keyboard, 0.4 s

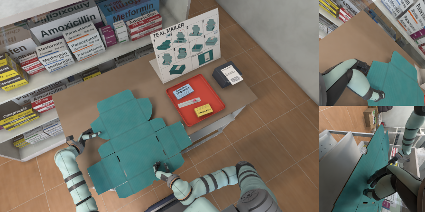R 12 995 143, 3 65 76, -100 0 4, 14, tips 13 26 105, 18 52 105, 4 52 105. L -315 941 301, 82 21 53, 51 -68 -53, 52, tips 13 -7 105, 18 -72 106, 4 -72 105. Base. Camera 1719, 0 91 42, 100 0 0

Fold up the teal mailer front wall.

L> d9 w5
